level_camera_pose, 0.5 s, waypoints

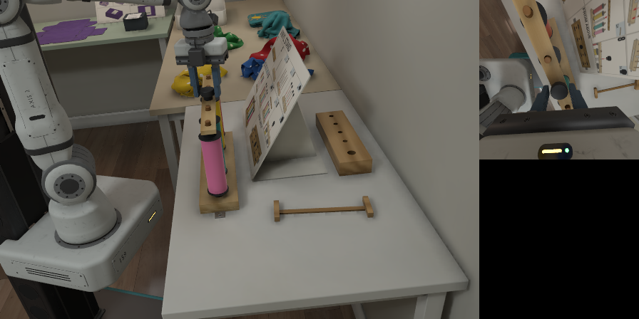R -113 394 953, 0 100 0, 98 0 -21, 40. Camera 623, -5 53 85, 100 9 0
R472599488500600500598500479040

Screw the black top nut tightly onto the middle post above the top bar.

R472599488500600500566500575040
